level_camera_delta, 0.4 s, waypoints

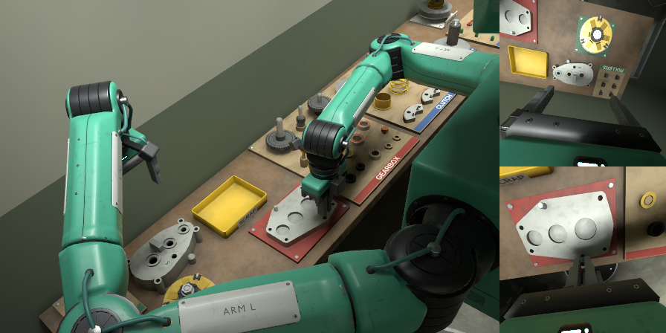R 91 831 751, 0 100 -1, 66 0 75, 8. L -289 618 625, 0 100 1, -66 1 -75, 110. Base. Camera 880, -7 67 74, 99 10 0

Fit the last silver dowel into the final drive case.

R500509500500500500492 L500500500500500500500 B500500500
